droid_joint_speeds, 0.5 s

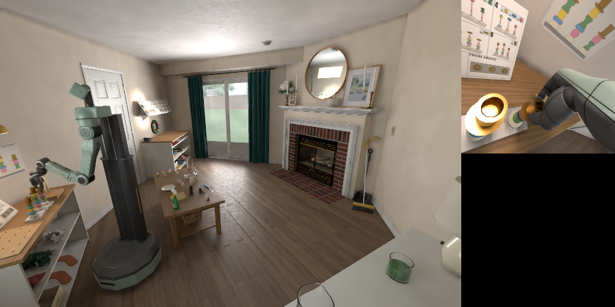R joints 82 14 107 -8 -85 10, 147 -570 172, -2 0 -100, -8 -100 1, 14, tips 19 33 148, 21 78 149, 8 54 76, -14 52 67. Torso joints 685. Base. Camera 1353 1292 853, -94 -16 -29, -15 99 -4

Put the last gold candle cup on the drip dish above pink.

[0.00, 0.00, 0.00, 0.00, 0.00, 0.00, 0.83, -0.015, -0.036, 0.007, 0.007, 0.032, 0.007, 0.000, 0.001, 0.006, 0.000, -0.002, 0.007, 0.000, 0.000, 0.000, 0.000]
